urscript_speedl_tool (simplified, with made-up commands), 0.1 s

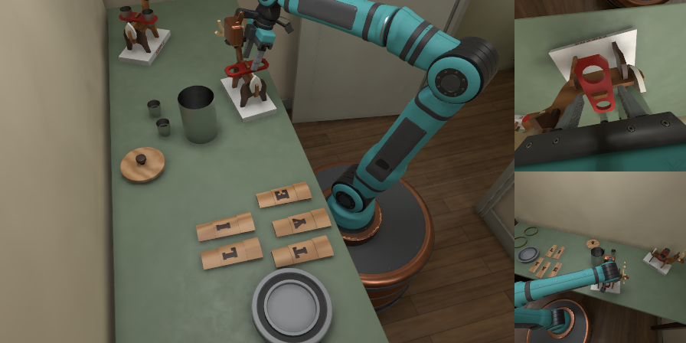R -23 737 1041, -32 94 -13, 38 0 -92, 62. Camera 894, 0 78 62, 100 0 0

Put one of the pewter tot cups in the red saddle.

speedl(in_tool([-0.227, 0.064, -0.055, -0.21, -0.08, -0.67]), a=5)
rq_move(111)
